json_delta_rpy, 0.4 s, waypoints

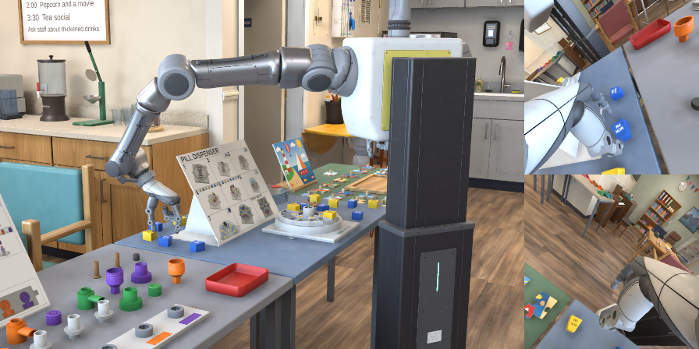R 486 -238 203, 0 0 -100, -72 -69 0, 35, tips 13 15 134, 16 86 135, 7 47 80, -11 43 71. L 337 614 54, 0 0 -100, 57 82 0, 35, tips 13 -15 134, 16 -87 135, 6 -47 81, -11 -44 72. Base. Camera -1527 1078 600, 90 -38 -20, -39 -92 0

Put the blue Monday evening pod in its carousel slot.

{"right": {"position": {"x": 0.1, "y": 0.1, "z": 0.0}, "thumb": {"thumb_x": 0.3, "thumb_y": -0.3, "thumb_z": 0.0}, "index": {"index_x": 0.0, "index_y": 0.2, "index_z": 0.0}, "middle": {"middle_x": 0.0, "middle_y": 0.0, "middle_z": 0.1}, "ring": {"ring_x": 0.0, "ring_y": 0.3, "ring_z": -0.7}}, "left": {"position": {"x": 1.2, "y": 0.0, "z": -24.3}, "grip": 0.15, "thumb": {"thumb_x": 2.6, "thumb_y": -12.9, "thumb_z": 0.0}, "index": {"index_x": 0.0, "index_y": 15.9, "index_z": 0.1}, "middle": {"middle_x": 0.0, "middle_y": 0.7, "middle_z": -0.4}, "ring": {"ring_x": 0.0, "ring_y": 0.0, "ring_z": 0.1}}}
